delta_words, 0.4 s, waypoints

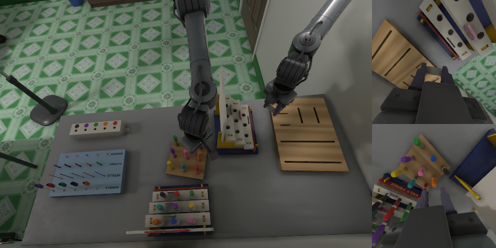R -20 667 253, 1 100 0, 73 -1 69, 32. L 277 679 414, 0 100 -2, -57 2 82, 39. Base. Camera 838, -9 88 47, 100 10 0

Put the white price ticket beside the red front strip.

R right 0 L left 61 down 25 tipaway 1 cw 28 close 10 B500500500
